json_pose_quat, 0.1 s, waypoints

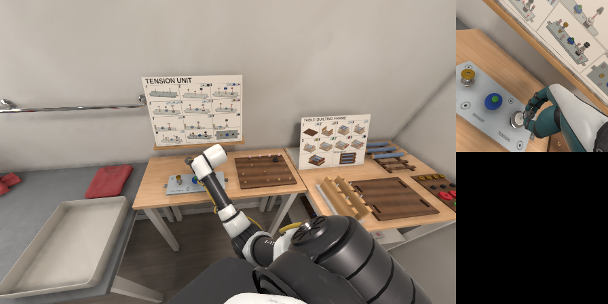R 519 -294 901, 0 0 -100, 91 -42 0, 13, tips 16 32 124, 24 59 125, 7 61 126, -10 43 56, -22 42 51. Base. Head -37 41. Camera 69 -54 1483, 59 -45 -67, -60 -80 1
{"arm": {"position": [0.519, -0.294, 0.901], "rotation": [0.001, 0.844, 0.537, 0.002], "gripper": 0.013, "thumb": [0.016, 0.032, 0.124], "index": [0.024, 0.059, 0.125], "middle": [0.007, 0.061, 0.126], "ring": [-0.010, 0.043, 0.056], "little": [-0.022, 0.042, 0.051]}, "base": [0.000, 0.000, 0.000], "head": [-0.642, 0.719]}

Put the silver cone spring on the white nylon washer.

{"arm": {"position": [0.519, -0.294, 0.895], "gripper": 0.001, "thumb": [0.016, 0.043, 0.121], "index": [0.023, 0.054, 0.123], "middle": [0.006, 0.055, 0.124], "ring": [-0.010, 0.042, 0.056], "little": [-0.021, 0.041, 0.051]}, "head": [-0.638, 0.720]}
